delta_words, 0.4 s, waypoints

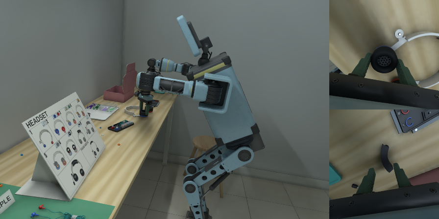R -79 490 2149, -1 100 0, -43 -1 -90, 44. L -84 548 1644, 0 100 -1, -62 1 79, 59. Base. Camera 586, 3 30 95, 99 -10 0

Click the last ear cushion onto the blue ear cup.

R right 0 L right 1 up 3 tipaway 0 close 10 B500500500
